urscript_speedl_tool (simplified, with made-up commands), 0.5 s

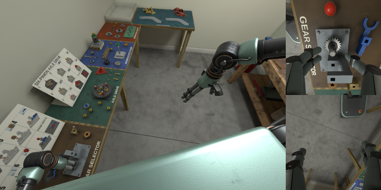R 275 487 325, 0 100 0, -97 0 -25, 126, tips 0 -75 146, 12 74 147, -12 74 147. L -431 795 50, 0 100 1, -98 0 21, 56, tips 0 37 145, 12 -36 146, -12 -36 147. Base. Camera 884, 0 83 56, 100 0 0

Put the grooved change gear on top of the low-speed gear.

right: speedl(in_tool([0.000, 0.000, 0.000, 0.00, 0.00, 0.00]), a=5)
right: rq_move(0)
right: set_thumb([0.000, 0.000, 0.000])
right: set_index([0.000, 0.000, 0.000])
right: set_middle([0.000, 0.000, 0.000])
left: speedl(in_tool([-0.192, -0.001, -0.084, -0.02, 0.01, -1.30]), a=5)
left: rq_move(158)
left: set_thumb([0.000, -0.003, 0.000])
left: set_index([0.000, 0.004, 0.001])
left: set_middle([0.000, 0.004, 0.001])
set_base([0.000, 0.000, 0.000])
